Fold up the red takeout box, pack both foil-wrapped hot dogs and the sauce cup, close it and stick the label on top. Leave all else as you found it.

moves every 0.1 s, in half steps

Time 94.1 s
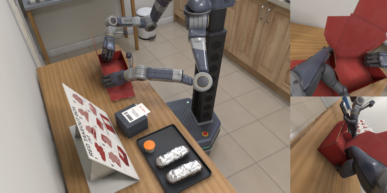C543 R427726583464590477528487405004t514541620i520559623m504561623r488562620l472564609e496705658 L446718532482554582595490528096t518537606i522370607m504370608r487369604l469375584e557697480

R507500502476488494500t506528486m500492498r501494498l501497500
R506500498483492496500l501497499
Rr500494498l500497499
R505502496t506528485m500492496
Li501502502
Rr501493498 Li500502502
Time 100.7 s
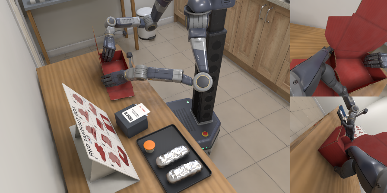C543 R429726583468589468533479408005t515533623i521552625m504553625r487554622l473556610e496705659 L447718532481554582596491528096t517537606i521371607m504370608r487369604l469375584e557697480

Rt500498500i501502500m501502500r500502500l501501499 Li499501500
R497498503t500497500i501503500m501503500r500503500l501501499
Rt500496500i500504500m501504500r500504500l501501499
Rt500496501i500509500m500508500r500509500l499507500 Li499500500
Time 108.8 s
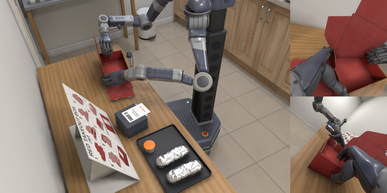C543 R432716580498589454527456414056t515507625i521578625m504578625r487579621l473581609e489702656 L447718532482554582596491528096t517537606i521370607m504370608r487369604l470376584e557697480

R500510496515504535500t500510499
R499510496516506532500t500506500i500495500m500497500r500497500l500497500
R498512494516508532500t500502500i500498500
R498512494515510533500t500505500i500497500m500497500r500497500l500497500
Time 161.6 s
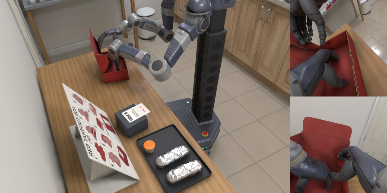C543 R429700576462578450410457501052t515513624i521580626m504580625r487581622l473583609e524718640 L439728562499600501552501415078t516499624i521408625m504406625r488407622l472406608e508679486

R528494556512468510500 Lt498496501
R515494563512466510500 Lm500502501
R505492564512466510500i501501500
R499490565512466510500i500499500
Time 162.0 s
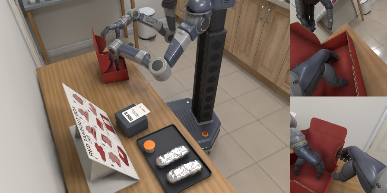C543 R433698591469580449418451472053t515513624i521582625m504580625r487581622l473583609e530718637 L439728562499600501553501415078t515500625i521408625m504406626r488407622l472406608e508679486

R496490563514466510500 Lt498495500m500502501
R502490561515466507500e453492550
R509490557519466504500 Lm501503501
R515494552522470502500
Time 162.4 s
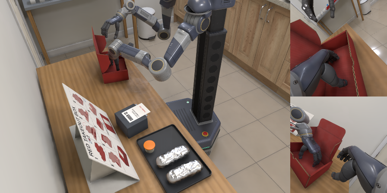C543 R434696605477585453430452446052t515513624i521581625m504580625r487581622l473583609e521716647 L439728562499600501553502415078t515500624i521408625m504406625r488407622l472406608e508680486

R522496547523472500500
R525496544525472499500 Lt498494501
R523494543525472499500
R523494543525472499500 Lm500503501
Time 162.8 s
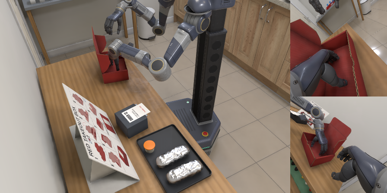C543 R440695615486593466444464425052t515513624i521580625m504580625r487581622l473583609e513713656 L439728562499600501553501415077t515499625i521408625m504406625r488407622l472406608e508679486

R524496542525472499500 Lm500504500
R524496540523472500500 Lt498494500
R520494537523474498500 Lt500495500i500502500m500502500
R513496523515484499500 Lt500491501i500505501
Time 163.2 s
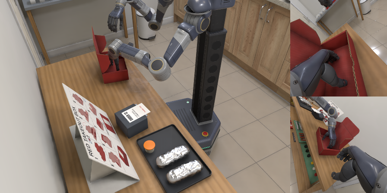C543 R445695625491598480461479411052t515513624i521580625m504580625r487581622l473583609e507707665 L439728562499600501553501415077t515500624i521408625m504407625r488407622l472406608e507679486

Lt500488501i500506501m500504501
R502500499 Lt500491501i500503501
Lt500492500i500502500m500503500
Lt500491500i500503500m501504500
Lt500489500i500504500
R499500498 Lt500491500i500503500
Lt500493500i500502500
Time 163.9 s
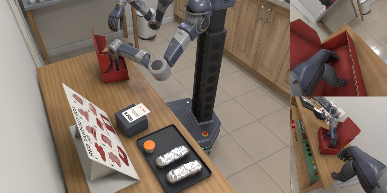C543 R445695625491598481461479410052t515513624i521580625m504580625r487581622l473583609e506706666 L439728562500600501552501415074t515498624i521410625m504407625r488407622l472406608e507679486

R499500498 Lt500495500i500501500m500502500
Lt500497501i500500501m500501501
Lt500498501
R500500500 Li500499500
R512498510t500492500i500508500m500509500r500509500l500506500 L509500496t500499500
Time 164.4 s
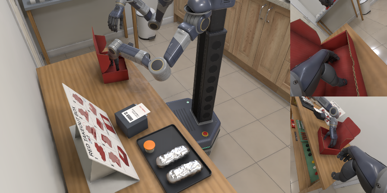C543 R445695625491598481461479410052t515513624i521581625m504580625r487581622l473583609e506706666 L439728562500600500552501415073t515497625i521410626m504407625r488407622l472406608e507679486

R533494526t500489500i500511500m500511500r500511500l500508499e528500517 L519468495e503482484
R538494528e533496524 L522434496t500502500i500498500m500501500e499468479
R525494516 L518416496e493462481
Rl500501500 L512414498t500502500e486460490
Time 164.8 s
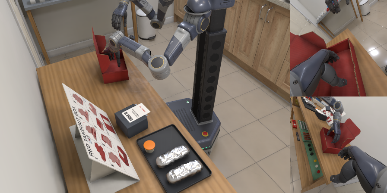C543 R451694629491598481461479410074t515503624i521591625m504591625r487591622l473590608e511707669 L443714561500600500552500415075t515498625i521408626m504408625r488407622l472406608e507674482

Rl500501500 L503416497e485460493
R499502498 L514432482e502470482
Rl500502499 L540458453e536488461
L557474429e562500449
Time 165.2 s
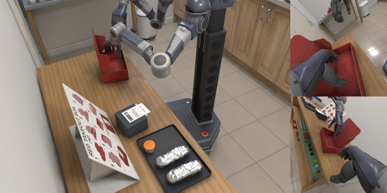C543 R450694630492598481461479410074t515502624i521591625m504591625r487592622l473592608e511706669 L448701555500600500552500415076t515499625i521407626m504408625r488407622l472406608e509668477

L563478423e570506452
Rl500500501 L563478423e575506455
Rl500499501 L562480425e577504460
Rl499500500 L560480426t500493500i500507500m500508500r500508500l500508502e581504465
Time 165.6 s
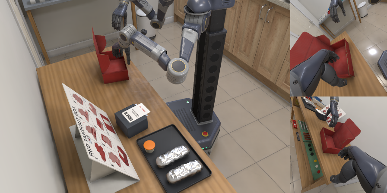C543 R450694629492598481461479410074t515502624i521591625m504591625r487592622l473592608e511707669 L462696538499600500552500415076t515498625i521408626m504408625r488407622l472406608e526669467

L559480424502498499500t500489500i500511500m500512500r500512500l500511502e586506472
Rl500501500 L558480420503492501500i500510500m500511500r500511500l500507501e594508477
L555480419505488502500t500497500i500504500m500505500r500505500l500504500
L554482417506486504500t500497500i500504500m500502500r500502500l500502500
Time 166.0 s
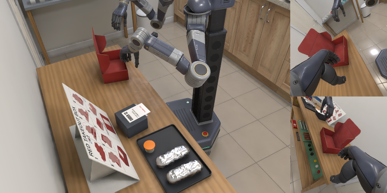C543 R450694629491598481461479410074t515502624i521591625m504591625r487592622l473593608e511706669 L474692521497600503558504419055t515489625i521418626m504419625r488419622l473416609e547671462

L552482416507484506500t500497500m500501500
L550482417507482506500e599520514
L550482417508480505500t500493499i500504499m500503499e593516520
L552482416509480507500t500499500i501500500m500501500e587516527
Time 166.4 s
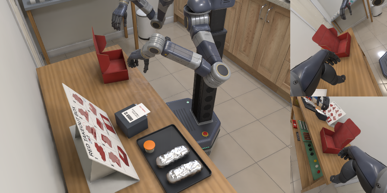C543 R450694629491598481461479410074t515502624i521591625m504591625r487592622l473593608e512706669 L485688502491599508569512428047t515484624i521422625m504422625r488420622l473418609e569676466

L550482417507480508500
L550482417507480506500i500498500
L550482417508482505500m500499500e542522531
L540486436506486504500e518526525
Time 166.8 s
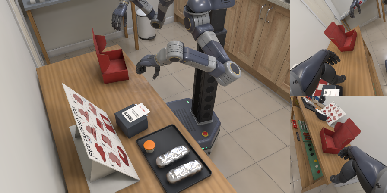C543 R450694629491598481461479410074t515502624i521591625m504591625r487592622l473593608e511706669 L496684484484598513577521440049t515485625i521421625m504421625r488420622l473418609e583681473

L519494471
hold
hold
hold
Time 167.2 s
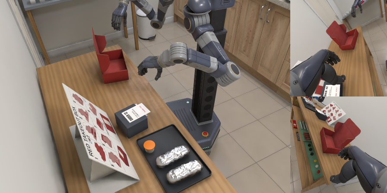C543 R450694629492598481461479410074t515502624i521591625m504591625r487592622l473593608e511706669 L497684483483598512578521441050t515485625i521421625m504420625r488420622l473418609e584683475

hold
hold
R503498503
L501500504
R503498503
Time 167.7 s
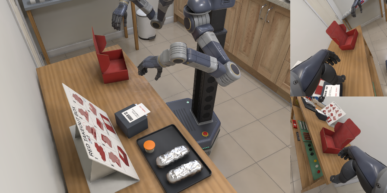C543 R451694629491598481461479410074t515502624i521591625m504591625r487592622l473593608e511706669 L497684483484598512578521441050t515485625i521421625m504420625r488420622l473418609e584682475

hold
hold
hold
B500504501
B499511502
